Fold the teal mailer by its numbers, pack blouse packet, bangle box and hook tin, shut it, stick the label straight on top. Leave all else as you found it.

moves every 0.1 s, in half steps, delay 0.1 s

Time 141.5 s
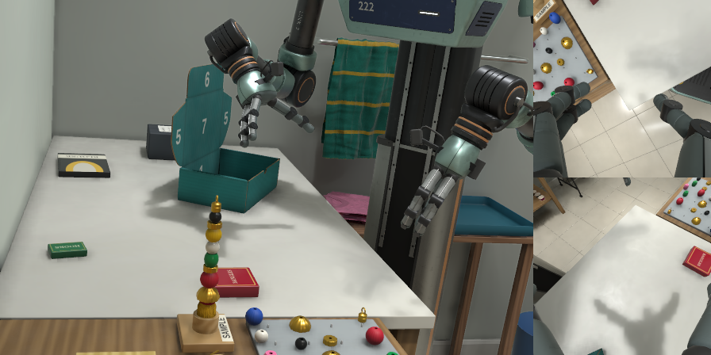C515 R515562568556571457439499421126t500398626i512602629m488602629e519546659 L569577505462592491537524590077t500548646i512454646m488454646e646545563

hold
hold
R487490516484496507500
R472482528469492511500
R462476533466490514500
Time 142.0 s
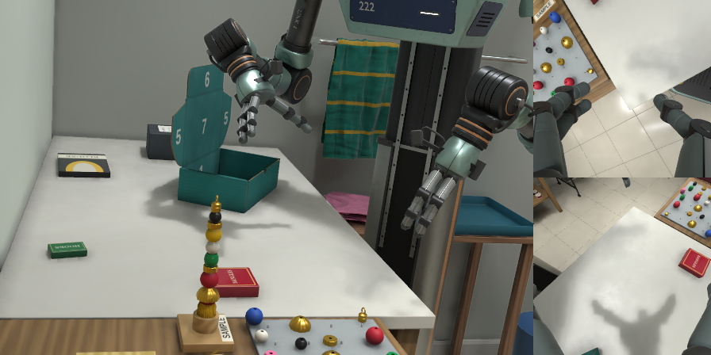C515 R513561569554570453441492420126t500398626i512602629m488602629e517545662 L569577505462592491537524590077t500548646i512454646m488454646e646545563

R458478528469492514500
R458478523470492516500
R458478520472492514500
R434478507479496518500
R401480492489500525500
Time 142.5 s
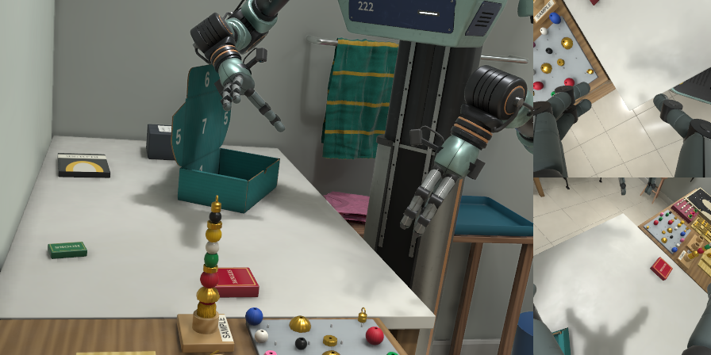C515 R501556576550562440451463421126t500398626i512602629m488602629e488519688 L569577505462592491537524590077t500548646i512454646m488454646e646545563

R381480480497504528500
R378482475503506528500
R381484472506508528500
R381484472507508527500
R384490483510506527500
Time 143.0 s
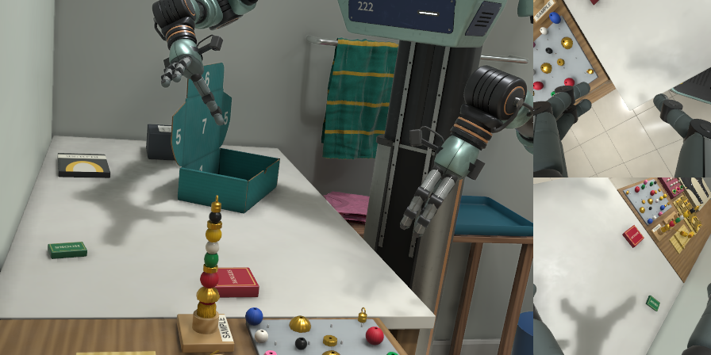C515 R469551570531572438458452423126t500398626i512602629m488602629e471507684 L569577505462592491537524590077t500548646i512454646m488454646e646545563

R381500497511502528500
R388516521513498527500
R395528545516494527500
R407536565517492525500
R411542575517490525500
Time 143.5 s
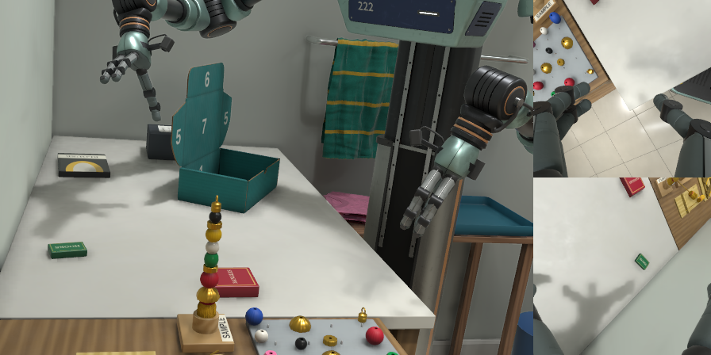C515 R436556576512585449473454416126t500398626i512602629m488602629e467510676 L569577505462592491537524590077t500548646i512454646m488454646e646545563

R417546578517490523500
R421546579518488521500
R427546588520486520500
R438542593520484517500
R449540602520484514500
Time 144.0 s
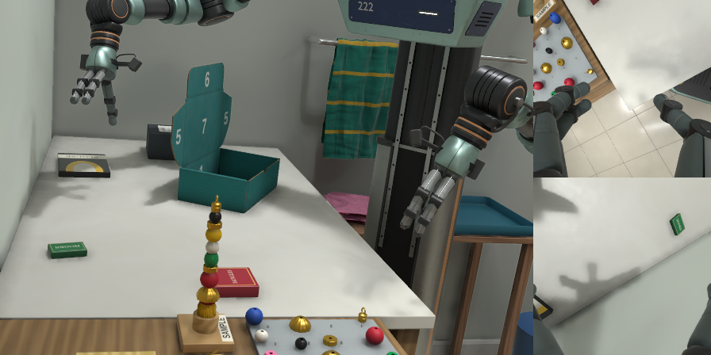C515 R415569599502594465492465407126t500398626i512602629m488602629e466503679 L569577505462592491537524590077t500548646i512454646m488454646e646545563

R458536608520482511500
R465536615518480510500
R468536612517480508500
R468536612518480507500
R468536612518478507500
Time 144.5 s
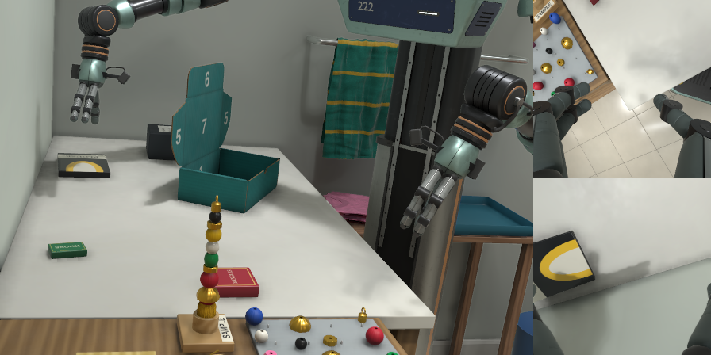C515 R405579626499598479509479403126t500398626i512602629m488602629e465495684 L569577505462592491537524590077t500548646i512454646m488454646e646545563

R469536613520478508500
R470534612520480508500
R476530595516484507500
R480524576513486507500
R489512542
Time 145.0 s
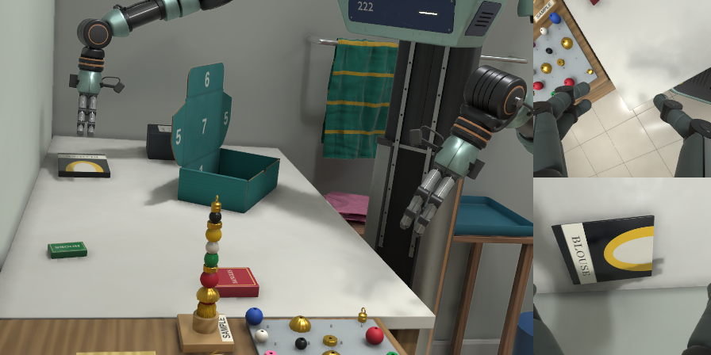C515 R397589654495600493527495404126t500398626i512602629m488602629e466495685 L569577505462592491537524590077t500548646i512454646m488454646e646545563

R497502517504496501500
hold
hold
hold
hold
hold
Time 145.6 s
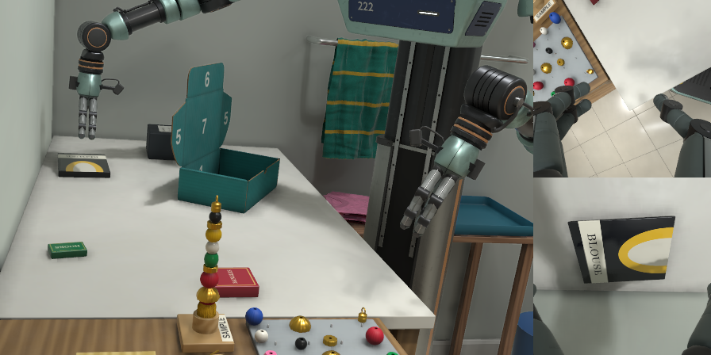C515 R396590658494600496530498405126t500398626i512602629m488602629e467497685 L569577505462592491537524590077t500548646i512454646m488454646e646545563

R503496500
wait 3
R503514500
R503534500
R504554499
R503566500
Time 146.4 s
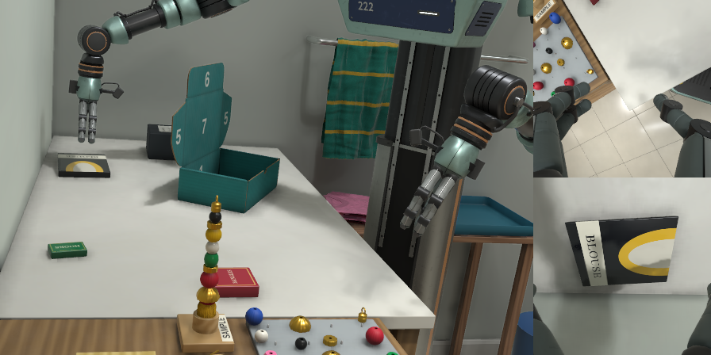C515 R396593658494600496530498405126t500398626i512602629m488602629e468502683 L569577505462592491537524590077t500548646i512454646m488454646e646545563

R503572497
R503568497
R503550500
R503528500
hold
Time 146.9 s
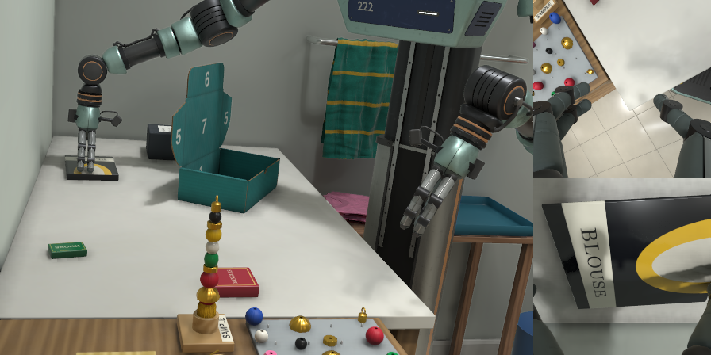C515 R396611657495600496530498405126t500398626i512603628m488602629e469516671 L568577505462592491537524590077t500548646i512454646m488454646e646545563

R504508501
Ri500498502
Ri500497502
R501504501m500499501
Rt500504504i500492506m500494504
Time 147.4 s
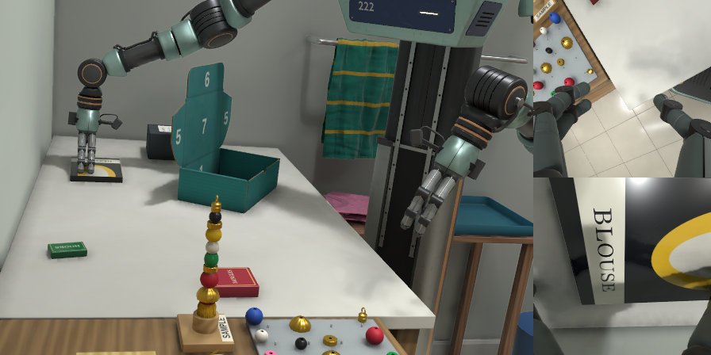C515 R396612657495600494530496405126t500398626i512604627m488603628e469517669 L569577505462592491537524590077t500548646i512454646m488454646e646545563

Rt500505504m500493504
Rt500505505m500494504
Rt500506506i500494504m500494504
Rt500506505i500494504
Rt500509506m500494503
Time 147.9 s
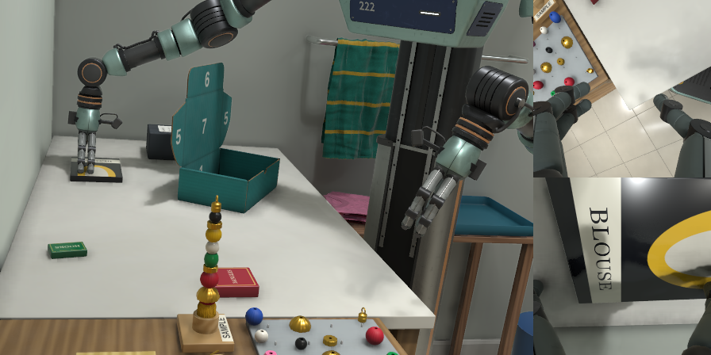C515 R396611656495600493531495405126t500404631i512601629m488599631e469517669 L569577505462592491537524590077t500548646i512454646m488454646e646545563

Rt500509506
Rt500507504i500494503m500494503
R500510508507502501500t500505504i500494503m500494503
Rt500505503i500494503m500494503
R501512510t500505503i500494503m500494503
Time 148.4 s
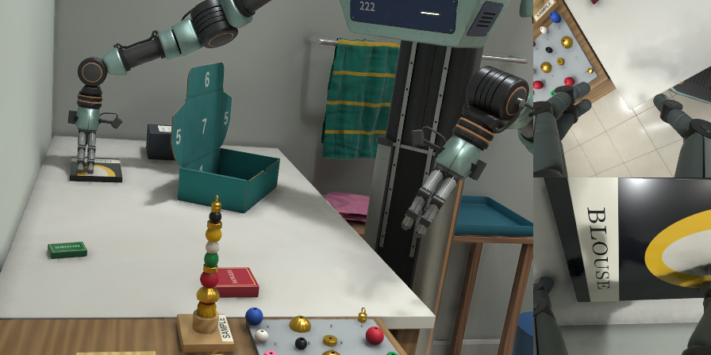C515 R396611656494600493530495405126t500411637i512598631m488596633e469517669 L569577505462592491537524590077t500548646i512454646m488454646e646545563

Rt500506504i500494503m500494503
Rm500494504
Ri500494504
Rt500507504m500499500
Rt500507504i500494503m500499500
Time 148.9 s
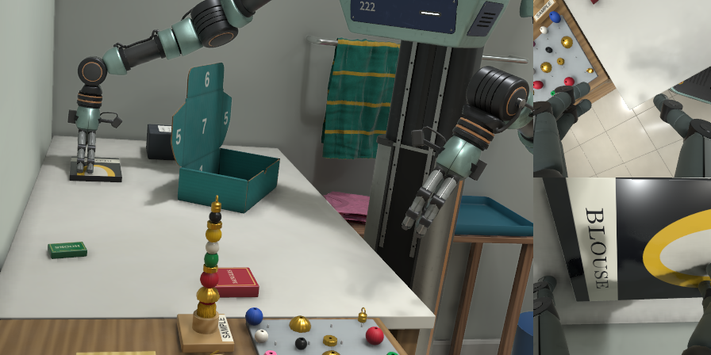C515 R396610656494600494530496405126t500414639i512598632m488595633e469517669 L569577505462592491537524590077t500548646i512454646m488454646e646545563

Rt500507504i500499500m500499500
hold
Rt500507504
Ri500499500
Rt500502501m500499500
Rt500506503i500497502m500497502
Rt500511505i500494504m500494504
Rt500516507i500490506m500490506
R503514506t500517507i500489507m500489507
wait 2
